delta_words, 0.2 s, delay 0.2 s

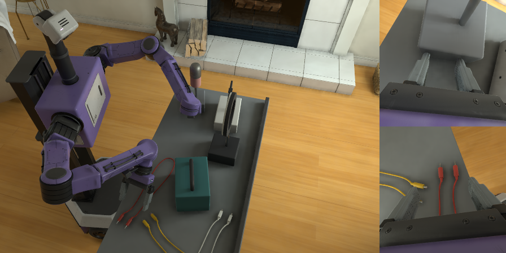R -241 1076 560, -29 74 -60, -90 0 43, 94. L -18 1101 1066, 2 78 63, 100 0 -3, 50. Base. Camera 1140, -2 75 66, 100 2 0

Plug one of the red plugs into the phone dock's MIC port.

R up 1 away 1 tipaway 0 L right 1 down 1 away 8 ccw 1 B500500501
